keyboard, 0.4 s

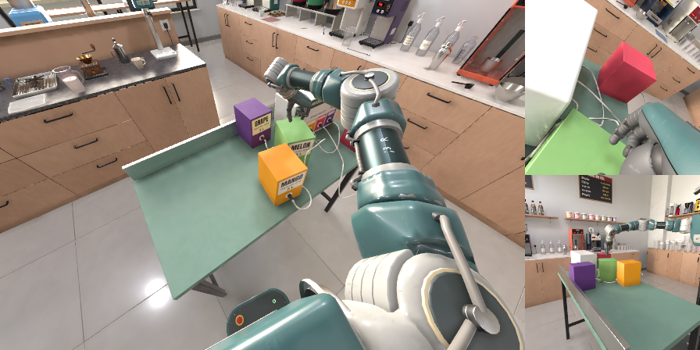R 145 449 648, 0 100 0, 96 0 28, 23, tips 15 20 124, 15 74 126, 6 43 74, -10 40 66, -22 39 59. Base. Camera 691, 0 80 61, 100 0 0

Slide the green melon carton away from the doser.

> a1 f10 s2 x1
